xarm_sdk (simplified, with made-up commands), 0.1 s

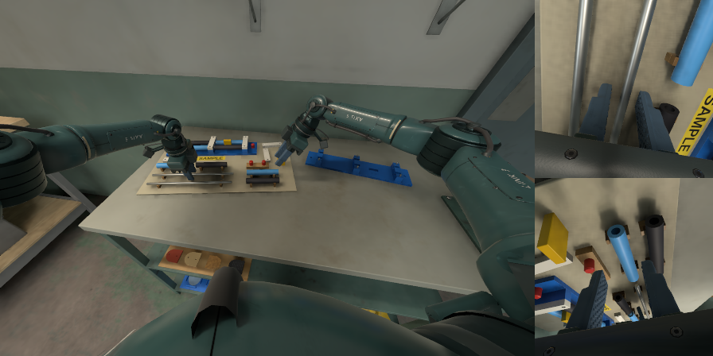R 592 -156 893, 10 51 -85, -98 20 1, 37. L 646 161 831, 18 -3 -98, 97 -18 19, 26. Base. Head -12 44. Camera 110 -16 1273, 71 -14 -69, -20 -98 0
right.set_servo_cartesian([591.5, -155.5, 892.7, 179.4, 31.4, -101.8])
right.set_gripper_position(286)
left.set_servo_cartesian([645.8, 160.7, 830.8, 169.3, -0.3, 79.8])
left.set_gripper_position(204)
base.move(0.0, 0.0, 0.0)
head.move(-11.5, 43.5)

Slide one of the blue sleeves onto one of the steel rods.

right.set_servo_cartesian([591.4, -155.5, 892.8, 179.4, 31.4, -101.8])
left.set_servo_cartesian([646.3, 159.8, 825.8, 169.1, -0.2, 79.7])
base.move(-0.1, 0.1, 0.0)
